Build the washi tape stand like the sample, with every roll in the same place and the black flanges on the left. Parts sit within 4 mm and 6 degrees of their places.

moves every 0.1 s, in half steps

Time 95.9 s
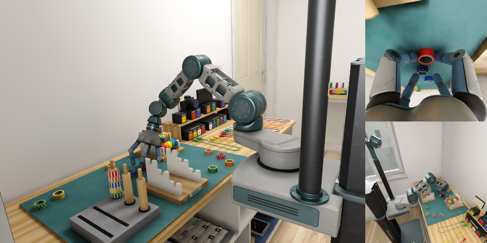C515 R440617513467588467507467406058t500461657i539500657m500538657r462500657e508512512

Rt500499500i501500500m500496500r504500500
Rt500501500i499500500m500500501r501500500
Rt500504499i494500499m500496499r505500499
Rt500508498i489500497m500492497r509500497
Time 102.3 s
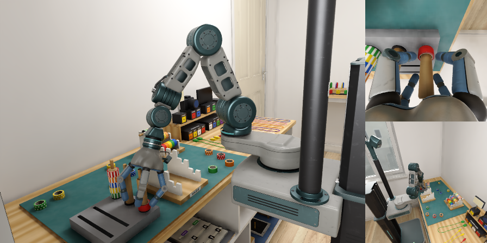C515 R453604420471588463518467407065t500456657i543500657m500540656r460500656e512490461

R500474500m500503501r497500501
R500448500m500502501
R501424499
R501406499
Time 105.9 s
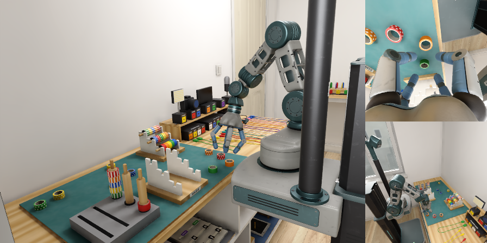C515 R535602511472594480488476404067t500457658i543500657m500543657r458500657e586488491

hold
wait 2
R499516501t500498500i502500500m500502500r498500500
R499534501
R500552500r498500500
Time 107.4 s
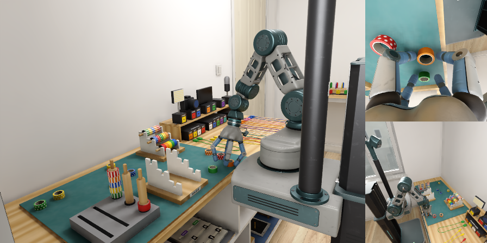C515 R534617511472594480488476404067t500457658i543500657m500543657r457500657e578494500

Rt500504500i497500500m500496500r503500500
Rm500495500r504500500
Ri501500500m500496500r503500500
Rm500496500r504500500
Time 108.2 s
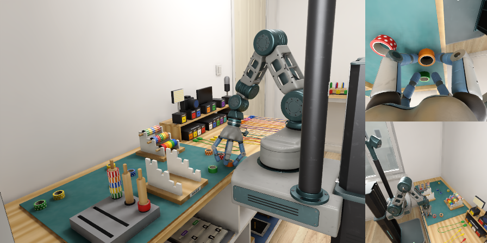C515 R534617511472594480488476404049t500464657i539500657m500531656r468500656e578494500

R500490500t500508498i487500497m500492497r508500498
R500476500
R492464491m500498499
R478458477
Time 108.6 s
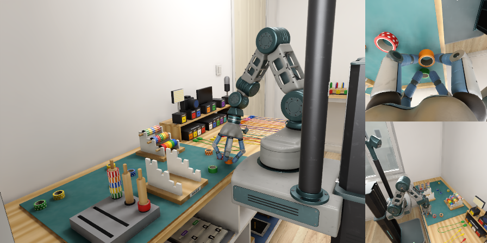C515 R534613510472594480488476404040t500465657i538500657m500524653r475500654e580492497

R461460457
R446464441
R435464429500498500500
R432464426e495492460
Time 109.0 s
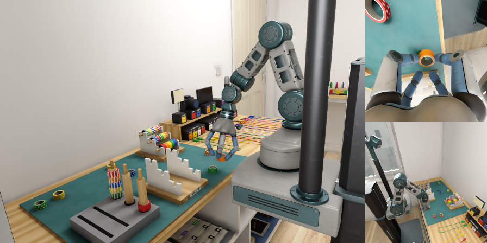C515 R523605499473594480488476404039t500465657i538500657m500524653r475500654e579488489

R431464425e495496466
R432464423e488496476
R431464425e481494483
R430466426
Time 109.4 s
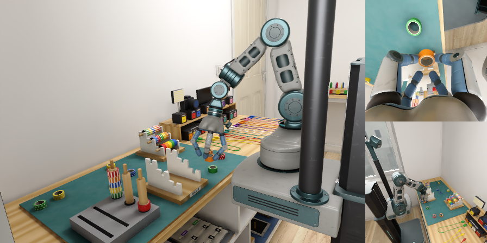C515 R509597483473594480489476404039t500465657i538500657m500524653r475500654e577487483

R434464425
R432464426
R432464426
R431464425500498500500
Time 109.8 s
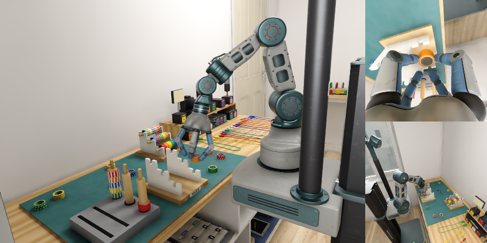C515 R494589467473594480489476404039t500465657i538500657m500524653r475500654e570486481

R431466425
R431466425
R432464426
R432464426
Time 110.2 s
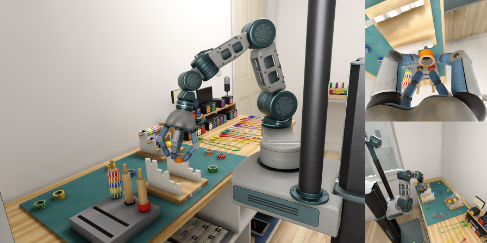C515 R480582451473594480490476403039t500465657i538500657m500524653r475500654e559487479

R432466426
R431464425
R431464425
R431464425500498503500
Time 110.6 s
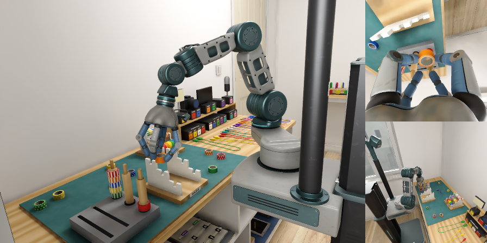C515 R467575437473594480489476403039t500465657i538500657m500524653r475500654e545489475

R437468431e439520467
R445472439
R460484452
R475502471
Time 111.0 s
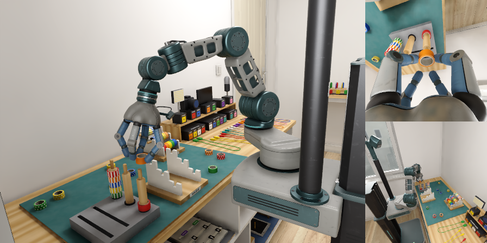C515 R454569422473594479491476403039t500465657i538500657m500524653r475500654e533493469

R489512488
R497508497
hold
Rt500505499i488500496
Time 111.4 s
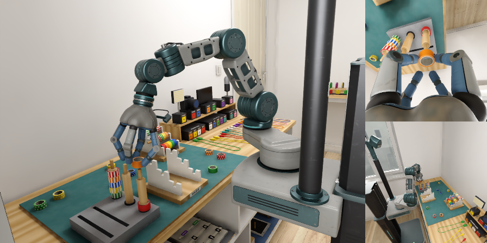C515 R452570420473594479491476403039t500465657i538500657m500524653r475500654e532493468

hold
hold
hold
hold
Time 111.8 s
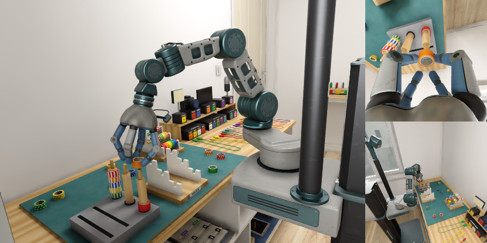C515 R452570420473594479491476403040t500464657i537500657m500524653r475500654e532493468

R499520501
R499542501
R500556503
R500558503
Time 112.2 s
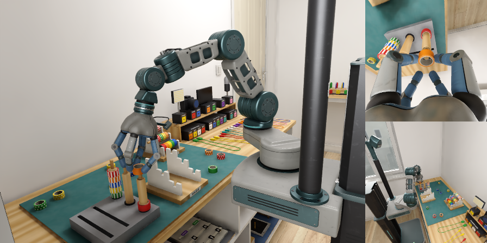C515 R452578421473594479490476403040t500464657i537500657m500524653r475500654e530495467

R500554503
R500552500
R500550500
R501550501
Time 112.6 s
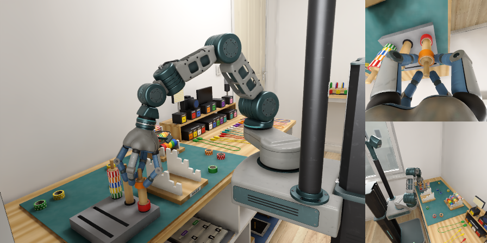C515 R452589421473594479491476403040t500464657i537500657m500524653r475500654e527497465

R500548500
R500548500e489522491
R500546500
R501538501
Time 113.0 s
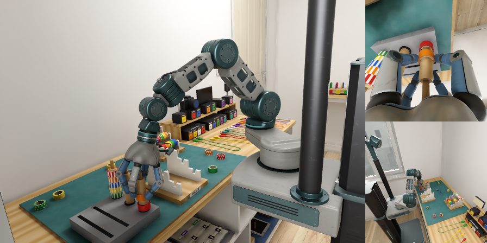C515 R452599421473594479490476403040t500464657i537500657m500524653r475500654e524502463

R500522500
hold
R501500499
hold
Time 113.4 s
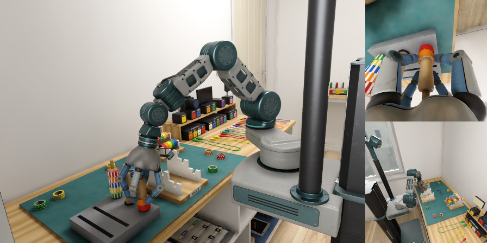C515 R452602421472594479491476403040t500464657i537500657m500524653r475500654e523502463

hold
Ri489499496
Rt500503499i494499498
Rt500501500i501500500
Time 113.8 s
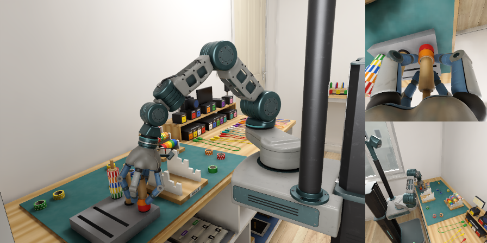C515 R452602421472594479491476403041t500464657i537500656m500524653r475500654e524502463

R500498500t500498500i502500500m500502500r498500500
Rt500496500i504500500m500505500r495500500
Rt500493500i506500500m500512502r488500502
Rt500493500i506500500m500514503r487500503
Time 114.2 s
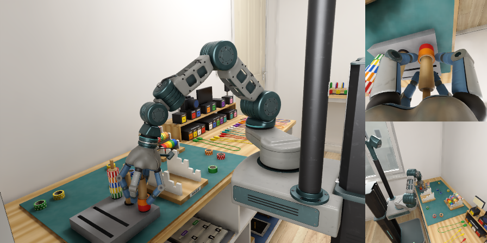C515 R452602421473594479491476403050t500460657i542500657m500528654r471500654e524502463

Rt500497500i504500501m500513503r488500503
Ri499500501r492500502
R500490500t500502500m500505501r495500501
R500472500t500501500m500503501
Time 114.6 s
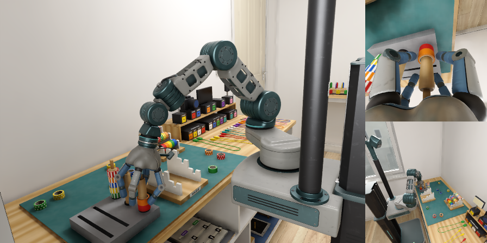C515 R452602421473594479491476403065t500456657i544500658m500540656r459500657e524502463

R500446500
R500420500
R499402501r499500500
R499394501
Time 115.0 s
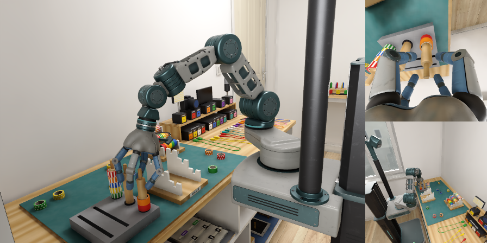C515 R452586421472594479491476403066t500457657i543500658m500542657r458500657e528497466

R498406504
R494428511500504500500
R482458531500508500500
R468482556499510501500
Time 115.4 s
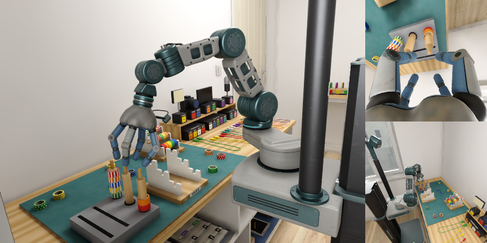C515 R450570424471594480488476404066t500457657i543500658m500542657r457500657e531493469

R456500578499510501500
R448508591497510503500e484516529
R445514596498512504500e478520529
R447518598498514504500e477518531
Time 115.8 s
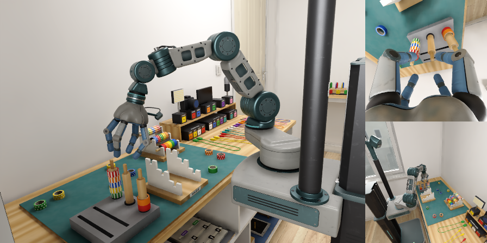C515 R440571442468593481481474405066t500457657i543500658m500542657r457500657e528496474

R445522596498514504500e472520532
R445526596498512504500
R448530596498512504500
R448534594498514504500
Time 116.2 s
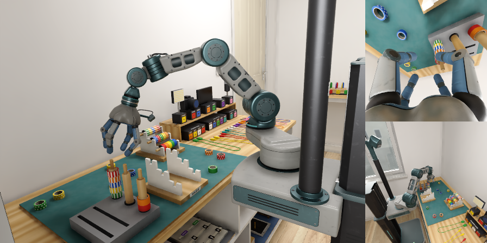C515 R428577463465592483473472408066t500457657i543500658m500542657r457500657e521500481

R448536591498514504500
R448538591498512504500
R450538592498512504500
R448538591500514506500
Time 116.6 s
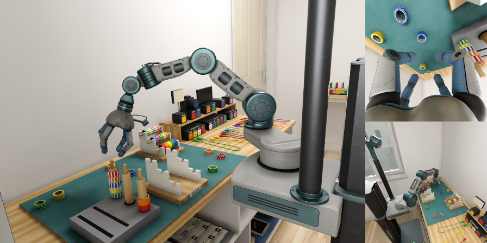C515 R417585482461591485465470411066t500457657i543500658m500542657r457500657e512507489

R448538591501514504500e461548534
R448538591500512503500
R448538594498512504500
R447538592498514504500
